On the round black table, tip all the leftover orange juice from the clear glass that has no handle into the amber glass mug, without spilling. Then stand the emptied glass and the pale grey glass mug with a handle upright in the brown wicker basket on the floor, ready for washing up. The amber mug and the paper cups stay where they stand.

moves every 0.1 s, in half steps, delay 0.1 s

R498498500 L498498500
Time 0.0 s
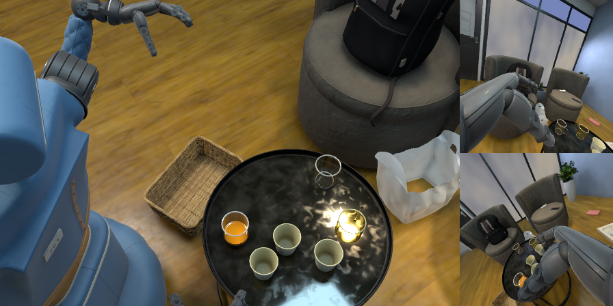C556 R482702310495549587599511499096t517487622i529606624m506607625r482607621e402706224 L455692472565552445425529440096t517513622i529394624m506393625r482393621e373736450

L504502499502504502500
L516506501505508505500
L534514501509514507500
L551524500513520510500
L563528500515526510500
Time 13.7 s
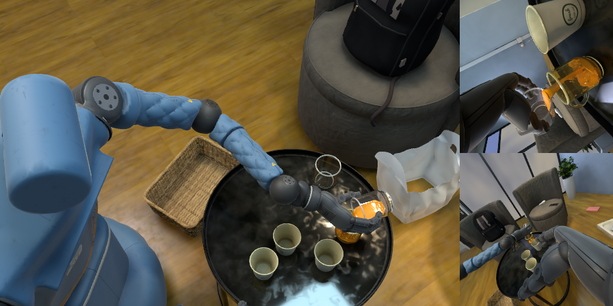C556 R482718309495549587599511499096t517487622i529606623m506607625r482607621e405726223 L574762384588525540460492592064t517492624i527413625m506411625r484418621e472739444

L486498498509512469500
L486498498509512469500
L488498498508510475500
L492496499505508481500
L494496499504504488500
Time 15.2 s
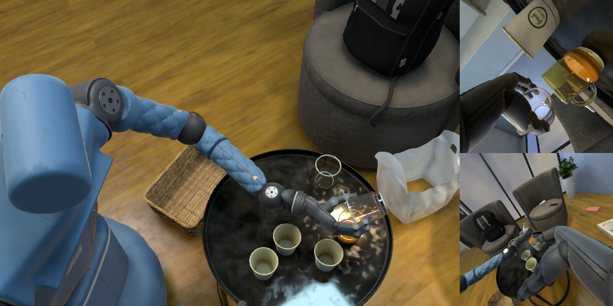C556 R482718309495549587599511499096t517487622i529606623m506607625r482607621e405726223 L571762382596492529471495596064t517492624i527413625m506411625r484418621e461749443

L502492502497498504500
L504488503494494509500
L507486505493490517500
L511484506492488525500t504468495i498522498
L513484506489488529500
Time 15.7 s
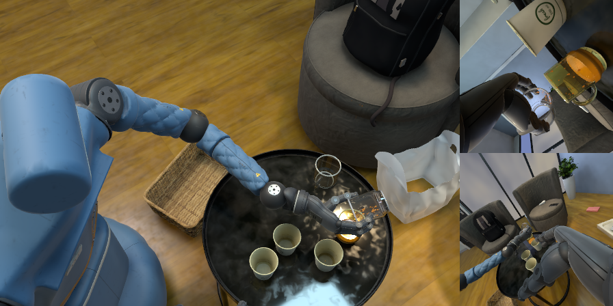C556 R482718309495549587599511499096t517487622i529606624m506607625r482607621e405726223 L572761383594501533467496594064t517492624i527413625m506411625r484418621e463747443

L514484502487488530500
L515484504487486532500
L513482506487486532500
L511482510485486530500
L508482513483486530500
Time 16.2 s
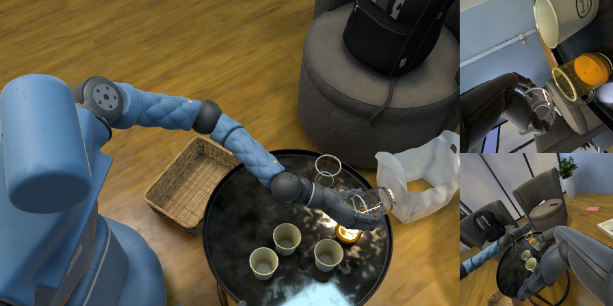C556 R482718309495549587599511499096t517487622i529606624m506607625r482607621e405726223 L576759385585532543457494590064t518492624i527413625m506411625r484418621e473737443

L505484517483486528500
L504484523481484527500t501468495
L500484526479484527500
L497486530480484525500
L494486536480482523500e509478507
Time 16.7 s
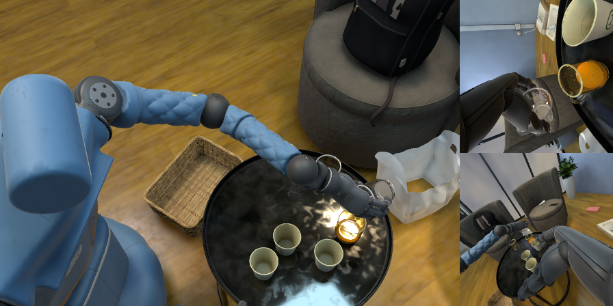C556 R482718309495549587599511499096t517487622i529606624m506607625r482607621e405726223 L577756390565560546446495584064t517492624i527413625m506411625r484418621e479730443

L490488539478482523500
L487484544478482523500
L484488548478482523500
L481484556478482523500
L476484561476482521500
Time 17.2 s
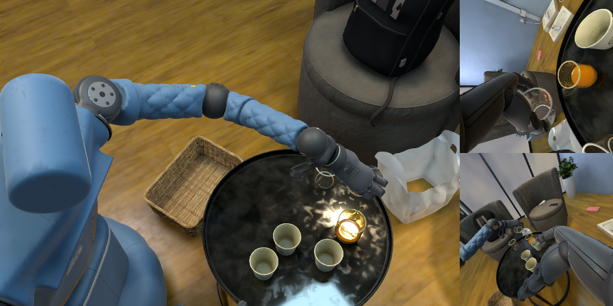C556 R482718309495549587599511499096t517487622i529606624m506607625r482607621e404726223 L574755401541581540433497574064t517492624i527413625m506411625r484418621e479725448

L473482567477482519500
L469484570476480521500
L464482573477480519500
L459482577477480519500
L457484580475478518500
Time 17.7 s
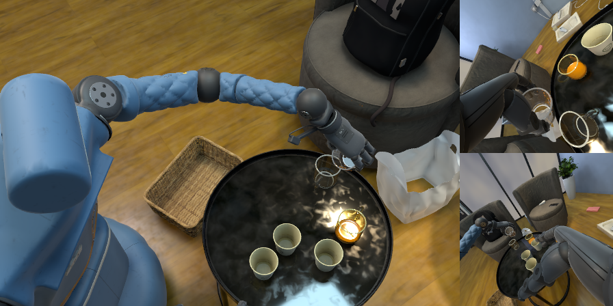C556 R482718309495549587599511499096t517487622i529606624m506607625r482607621e404726223 L566752419518595526421498562064t517492624i527413625m506411625r484418621e474722460

L453490582475478516500
L448496583477478517500
L446502583477476515500
L445512580477474515500
L443524578479474515500e442478547
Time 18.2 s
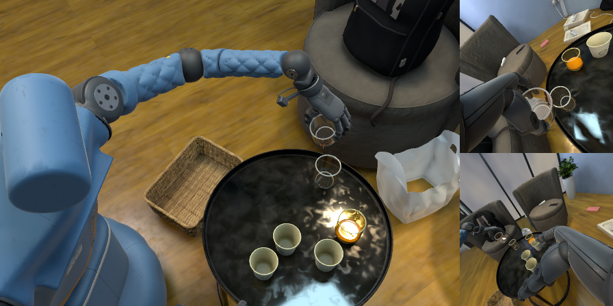C556 R482718310495549587599511499096t517487622i529606623m506607625r482607621e405726223 L552751441499600504410497544063t517492624i527413625m506411625r484418621e460719475

L444536574480474513500
L442544570482472511500
L442554560484470512500
L443560550486470510500t504468496e453464527
L445558538491474509500
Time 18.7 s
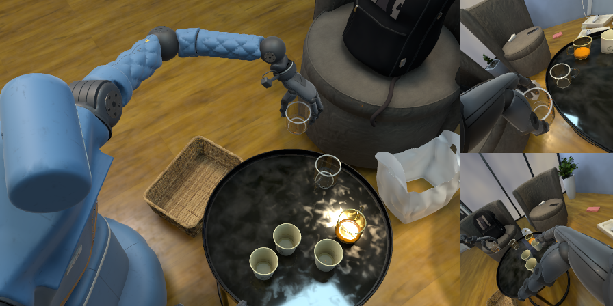C556 R482718310495549587599511499096t517487622i529606624m506607625r482607621e405726223 L537762460488598483402492520063t517492624i527413625m506411625r484418621e443711488

L447550526493478505500
L449552518495478505500e464506508
L439558517495476505500e445548501
L423566516493472505500
L415562513494470501500
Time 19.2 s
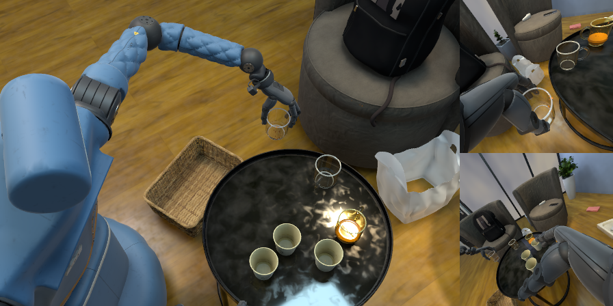C556 R482718310495549587599511499096t517487622i529606624m506607625r482607621e405726223 L523779468488595473401486498064t517492624i527413625m506411625r484418621e431708492

L414560509496472501500
L412560504496472499500
L411560498496472497500
L412560494496474497500
L414560492496474497500
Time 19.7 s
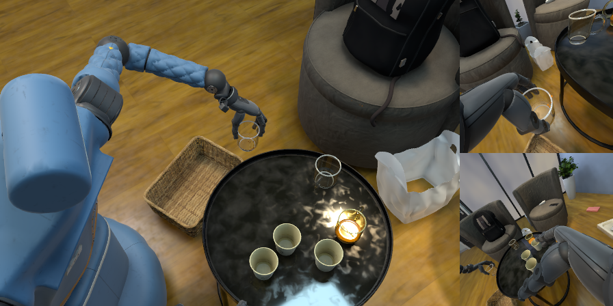C556 R482718310495549587599511499096t517487622i529606624m506607625r482607621e405726223 L500797470497594466405486471064t517492624i527413625m506411625r484418621e405722488

L413564488496472497500
L415566484497472495500
L419570485497472495500e431550424
L425572486497472495500e440548418
L431578487499470496500e452554407
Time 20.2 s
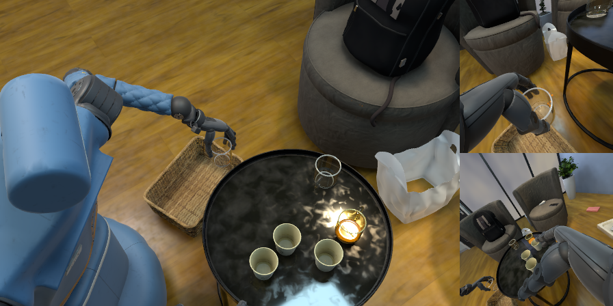C556 R482718310495549587599511499096t517487622i529606624m506607625r482607621e405726223 L477816467510593463416488447064t517492624i527413625m506411625r484418621e381735471

L439584490500470498500
L449586490500472498500
L459582489502476498500
L471564491502482500500
L481544495500488500500
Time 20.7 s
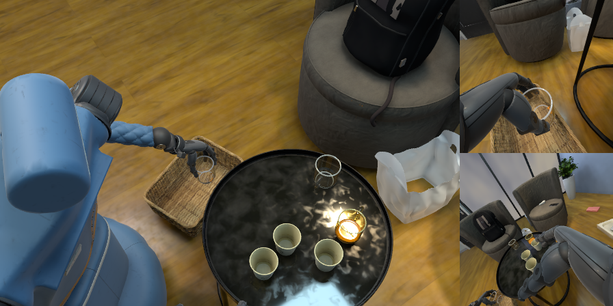C556 R482718309495549587599511499096t517487622i529606624m506607625r482607621e405726223 L462839464522592467433490427064t517492624i527413625m506411625r484418621e373749446

L490522498500492500500
hold
L500496502
hold
hold
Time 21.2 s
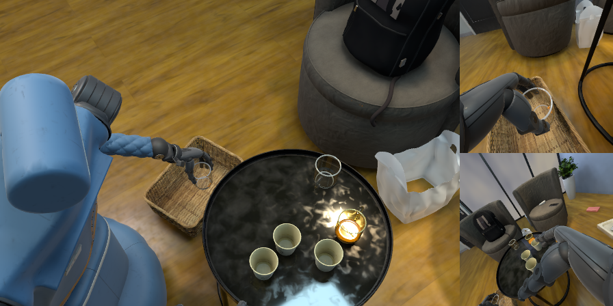C556 R482718309495549587599511499096t517487622i529606624m506607625r482607621e405726223 L460846464524592469438490423064t517492624i527413625m506411625r484418621e374753440

L496508501500498500500
L493524503502494500500
L489546504502488498500
L487566504502484498500
L487582504504480501500
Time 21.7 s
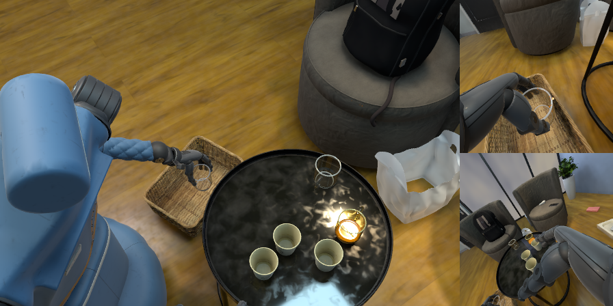C556 R482718309495549587599511499096t517487622i529606623m506607625r482607621e405726223 L458852465525592471441491420064t517492624i527413625m506411625r484418621e377756437

L491590503506478503500
L494586499505478507500
L499576496505478509500
L501558492503484507500
L501540492501494504500
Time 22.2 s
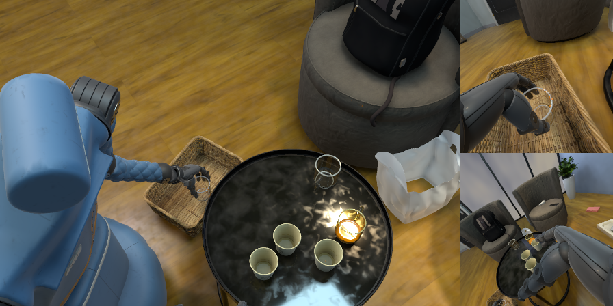C556 R482718309495549587599511499096t517487622i529606624m506607625r482607621e405726223 L456875466527594480459492409064t517492624i527413625m506411625r484418621e398767425

L500520502
hold
hold
hold
L498498500
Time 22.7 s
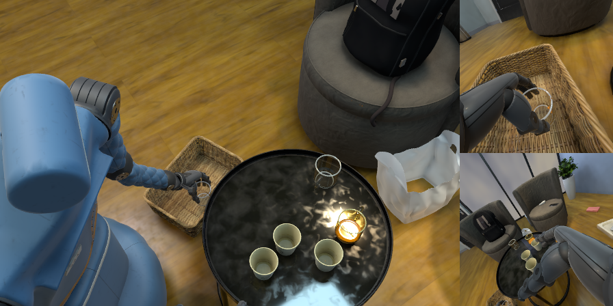C556 R482718309495549587599511499096t517487622i529606624m506607625r482607621e405726223 L457882465526595481462492408064t517492624i527413625m506411625r484418621e407768426

L498502500
L500504500
L502504502502500500500
L500504502
L500504502
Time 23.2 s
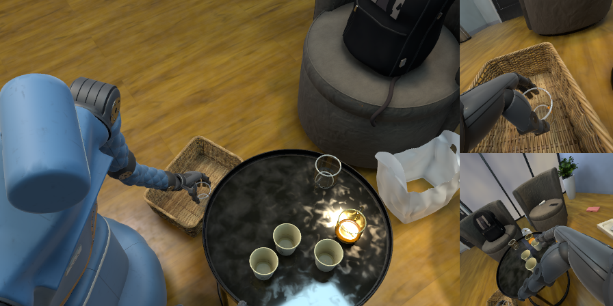C556 R482718309495549587599511499096t517487622i529606624m506607625r482607621e405726223 L456883465526595482462493408064t517492624i527413625m506411625r484418621e410768427

L500504500
L500504500
L500496500
L498496498
hold
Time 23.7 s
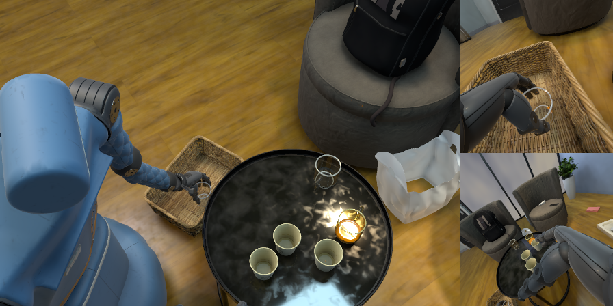C556 R482718309495549587599511499096t517487622i529606624m506607625r482607621e405726223 L457884465526595482462493408064t518492624i527413625m506411625r484418621e412768429

hold
hold
hold
Lt502473496i499519498m499512498
L498500500t501488500i500508500m500505500
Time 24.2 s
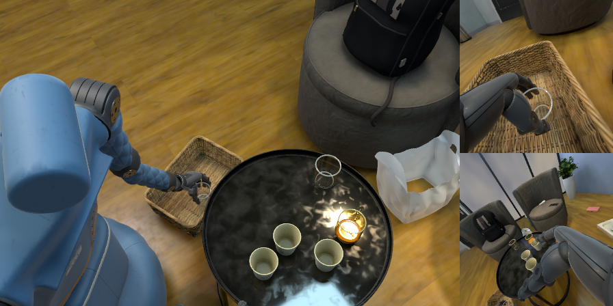C556 R482718309495549587599511499096t517487622i529606623m506607625r482607621e405726223 L456884465526595482462493408064t518492624i527413625m506411625r484418621e412768428

Lt500501500i500499500m500499500
Lt500501500r500499500
Lt500501500i500498500m500498500r500497500
L500498498t500502500i500498500m500498500r500496500
L500496498t500505500i500496500m500496500r499494500
